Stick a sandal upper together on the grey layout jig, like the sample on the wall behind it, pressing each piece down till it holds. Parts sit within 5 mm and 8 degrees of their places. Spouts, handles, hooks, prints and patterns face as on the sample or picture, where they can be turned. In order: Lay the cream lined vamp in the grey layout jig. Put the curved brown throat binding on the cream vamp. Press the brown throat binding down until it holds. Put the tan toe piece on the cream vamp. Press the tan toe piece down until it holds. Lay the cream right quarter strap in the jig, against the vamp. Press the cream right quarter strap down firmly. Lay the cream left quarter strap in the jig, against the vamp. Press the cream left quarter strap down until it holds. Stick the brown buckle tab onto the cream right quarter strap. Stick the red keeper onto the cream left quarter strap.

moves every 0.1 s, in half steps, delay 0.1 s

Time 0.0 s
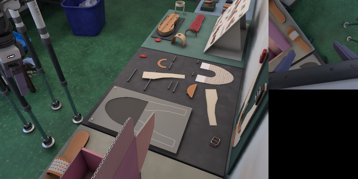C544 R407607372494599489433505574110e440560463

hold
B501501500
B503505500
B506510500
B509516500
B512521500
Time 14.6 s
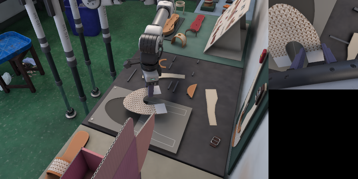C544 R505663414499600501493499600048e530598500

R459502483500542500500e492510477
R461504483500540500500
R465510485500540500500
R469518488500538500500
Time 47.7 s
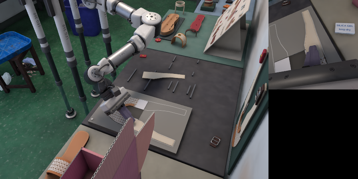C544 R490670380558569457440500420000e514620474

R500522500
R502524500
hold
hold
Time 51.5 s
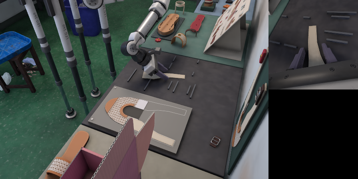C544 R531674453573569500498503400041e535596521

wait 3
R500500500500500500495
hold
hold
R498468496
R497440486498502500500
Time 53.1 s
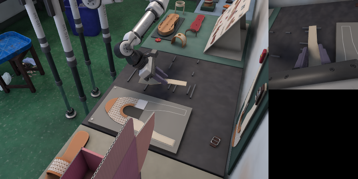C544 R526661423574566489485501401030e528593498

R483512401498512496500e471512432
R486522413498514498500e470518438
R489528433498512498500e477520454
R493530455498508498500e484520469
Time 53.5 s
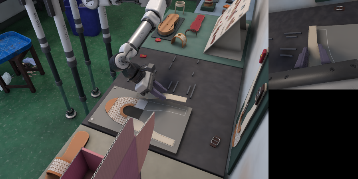C544 R523665402574565482476501403030e523596486

R495520480
R498508494498502500500
hold
hold
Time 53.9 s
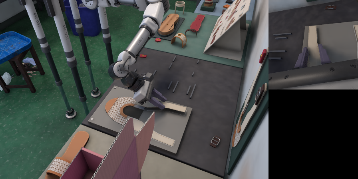C544 R522667400574564480474500403030e522598484

hold
R502510500
R502520500
R500522500
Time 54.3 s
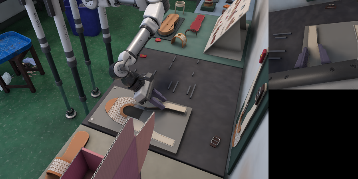C544 R522669400574564480474500403030e522599484

R500516500502500500510
hold
hold
hold
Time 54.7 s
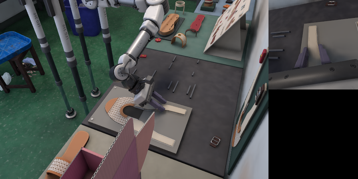C544 R522671400574564481474501403037e521600483

hold
hold
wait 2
R496488498
R490476501500500502460
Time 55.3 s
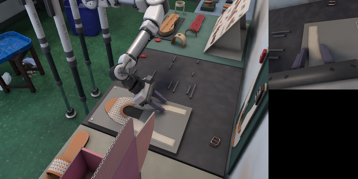C544 R522671400574565481474501403040e522600483

R469472508
R447482516
R429492517
R422500519
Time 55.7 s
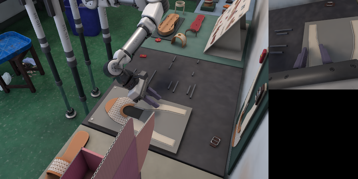C544 R513666402573565480474500403020e520598482

R431508517
R445514516498498500500
R469518510
R488520503500500500500
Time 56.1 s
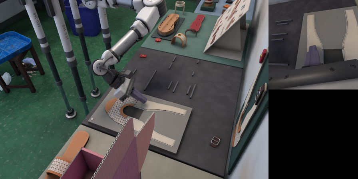C544 R502669405574565480475499403000e518600478

R500520500
R500520500
R500520500
R500524500
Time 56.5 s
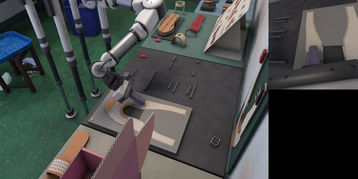C544 R501670405574564480474499403000e517602477

hold
hold
hold
R504494502
R506464498504502504540
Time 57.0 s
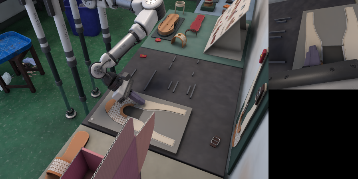C544 R501670405575563480474499403000e517602477

R525444484502506502540
R542446469500510502540
R570468451500514500540
R587486436500516500540e511484519
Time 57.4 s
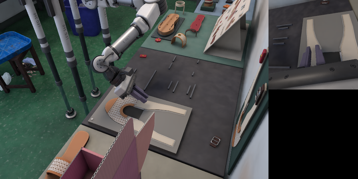C544 R509661400572565476468500405035e520595481

R597494431500516500533e511490519
R597496431498518500500e507500511
R597500431498518500500e506508506
R597502431500518500500e502512500
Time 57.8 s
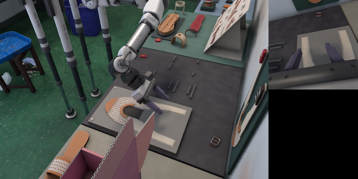C544 R526660387570565469459500409068e521595484

R597500431500518500500e498514494
R595500431500518500500
R595504431498518500500
R593510430498520500500
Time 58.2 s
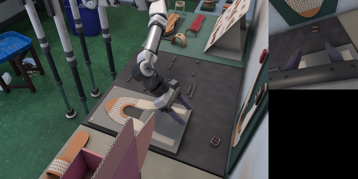C544 R545660373565565462449501414068e520599481

R589516436498518498500
R578524443500518498500
R555532456500514500500
R536532470498510500500
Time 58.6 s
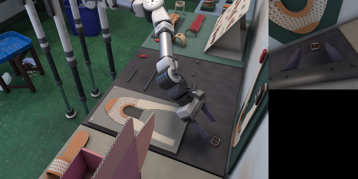C544 R563665360560565454438501421068e516607475

R517522485498506500500
hold
hold
hold
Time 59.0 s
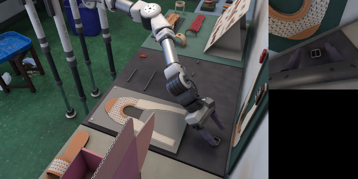C544 R565667358559565452436500423068e514609473

hold
R498502500
R498502498
hold
hold
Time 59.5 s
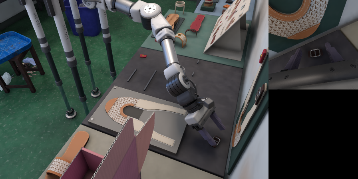C544 R565668358559565452436500423068e514609473

hold
R500516500500502500500
R500532498500506498500
R500538500
R500530500
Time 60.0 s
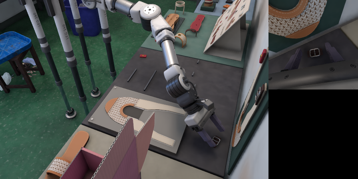C544 R565672358558564450435500424068e514612473

hold
R500506500
hold
R500500500500500500472
hold
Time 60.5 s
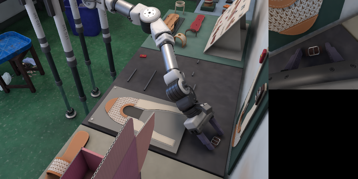C544 R565674358558564450434501424068e514613473

hold
hold
hold
hold
hold
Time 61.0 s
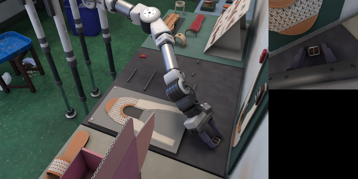C544 R565674358558564450434501424049e514613473

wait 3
R498468500500504500500
R492440499500508500500
R484428499500518500500
R470448498500528502500e530460536
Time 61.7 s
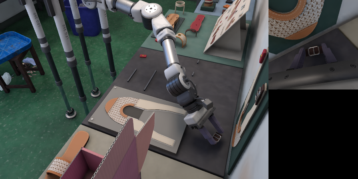C544 R563665358555564447430501428049e517608476

R460470495500536502500
R452484497500540500500
R448496496500540500500
R450500498500540500500
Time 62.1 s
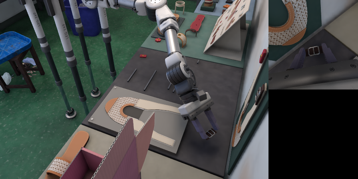C544 R554661357540564434414501449049e522604484

R450502498500540502500
R448500498500540502500
R448500498500540500500
R448500500500540500500
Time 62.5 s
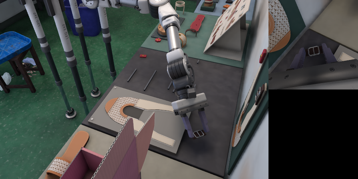C544 R544661357520565426403500474049e525604488

R450502502500540500500
R448502500500540500500
R448502500500540500500
R448500502500540500500
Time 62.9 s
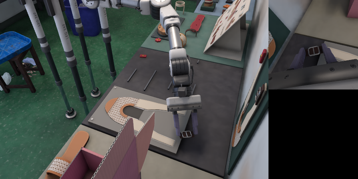C544 R532661357496565424400500505049e526609491

R448502502500540500500
R448506502500540500500
R450512504500540500500
R456518505498538500500
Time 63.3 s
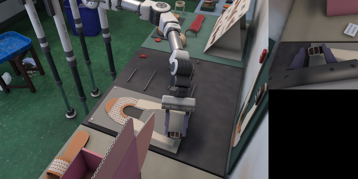C544 R523662358478564427404500528049e525617491

R468522504500532500500
R478522502500522500500
R488514501500512500500
hold
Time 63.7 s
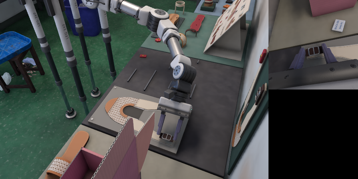C544 R518666359466564431410500544049e523623488

hold
hold
R502510500
R504518498498498498500
R504522498
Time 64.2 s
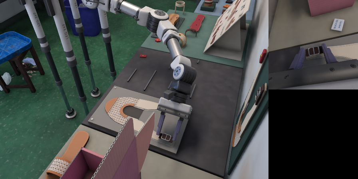C544 R518667359466564431410500544049e522624488

R502516500
R502514502
R500514500
R500516500
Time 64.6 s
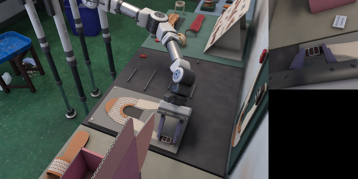C544 R519670359467564430410501544049e522625488

hold
R500512500
R500510500502502498511
hold
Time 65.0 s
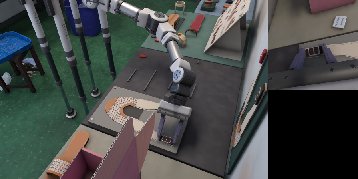C544 R519670359467563430410501544049e522625488

hold
R500508500
hold
R500504500500500500500
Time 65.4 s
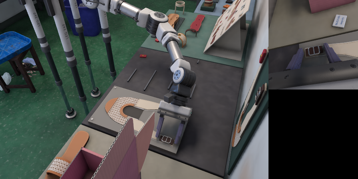C544 R519670359466563430410501544060e522626488

hold
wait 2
R500480500
R500456504500500498495
R498444524
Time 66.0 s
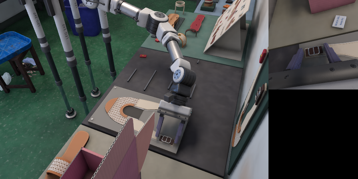C544 R519666359467564430410501544060e523623489

R494456552500498500500
R490474582500496502500
R487488603500496502500
R486496615498496502500
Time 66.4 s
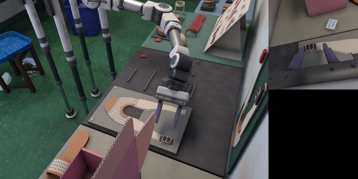C544 R517660374469564429409501541055e531619505

R486498617498496502500e530482620
R486500615500496502500e520482616
R486500615500496500500
R486500615500496502500
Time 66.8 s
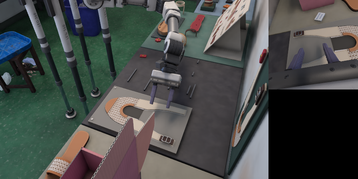C544 R515660397471563428408501538055e535616529

R486500617500496502500
R486500617500496502500
R486500615500496500500
R486500615500496500500
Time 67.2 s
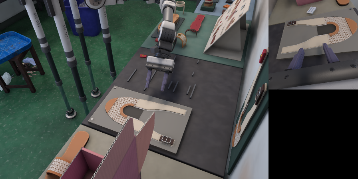C544 R512660420473562426406501535055e533614553

R486500615500496502500
R488500617500496502500
R488500617500496500500
R488500617500496500500
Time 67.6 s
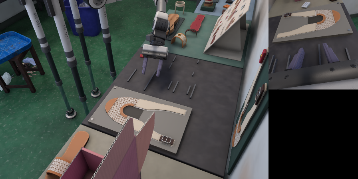C544 R509660446476562425405501531055e523613577

R486500617500496502500
R488500615500496502500
R488502615498496500500
R488504617500496500500
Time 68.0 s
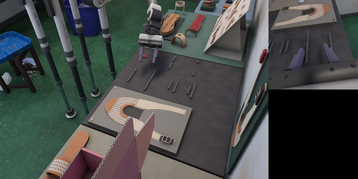C544 R506660466478561424404501528055e504615600

R488508617500496500500
R492516610500496500500
R495524596
R495532572500498502500
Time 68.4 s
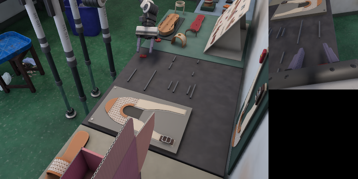C544 R504664490480561423403501525055e478618615

R493534548
R494524524
R497510510
hold
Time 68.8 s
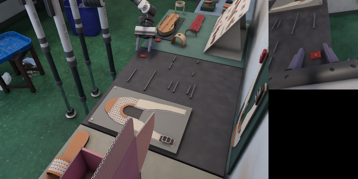C544 R503667494480560423403500525055e470621617

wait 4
R502500500
hold
R502500500
hold
hold
hold
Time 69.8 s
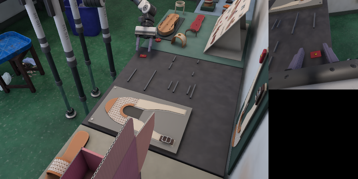C544 R503667494480561423403500525055e470620617

R500518502
R498536502
R498540502
R498530500
R500516500
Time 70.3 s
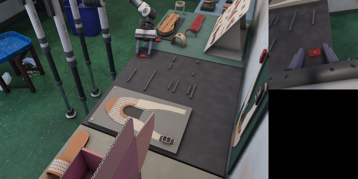C544 R503674495480560423403500525055e470623617

hold
hold
R500500502500500500472
hold
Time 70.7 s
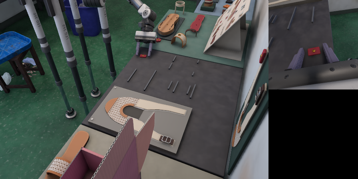C544 R503675495480560423403500525053e470624617

R500500500
hold
hold
hold
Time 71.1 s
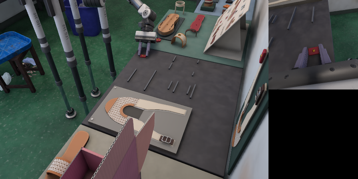C544 R503675495480560423403500525031e470624617

hold
R500500500500500500494
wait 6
R502468494
R505436484500502500500
R513430461500504500500
R521446433
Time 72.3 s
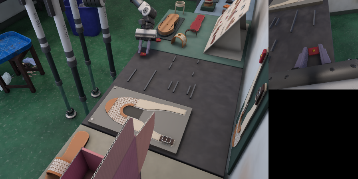C544 R504665491479561423403500526031e475619616

R531468408498504500500
R536484392498506500500
R538496386498506500500e629506413
R538500384500506498500e619504406
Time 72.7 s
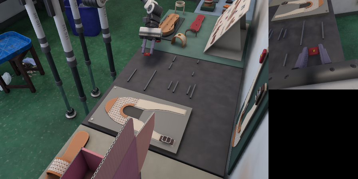C544 R510661474476560424404500530031e500618603

R538500384500504498500
R538500384500504500500
R538502384498504500500
R540502387498504500500
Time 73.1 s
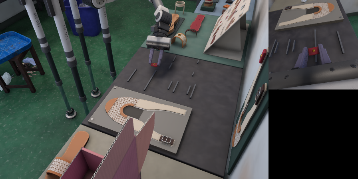C544 R518661448473560425406500534031e520619581

R540502387500504498500
R540500387500504498500
R538502386500506498500
R540502387500506500500
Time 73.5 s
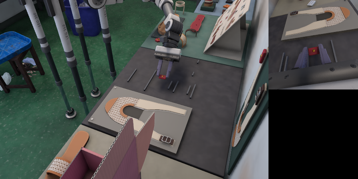C544 R525661426470561426407500537031e530620558

R540506387500504500500
R540508389498504500500
R537514396498504498500
R535520408500504498500
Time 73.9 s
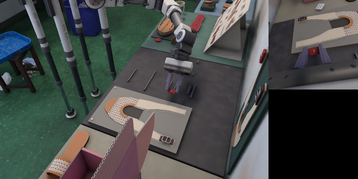C544 R533662403467560427409500541031e534623535

R525526432
R517526455500502500500
R509518481
R504508494
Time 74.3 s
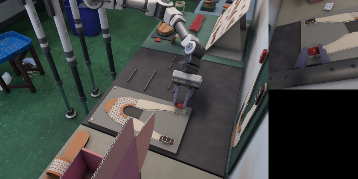C544 R536666393466560428410500543031e533626522

hold
hold
R502510500
R504520500
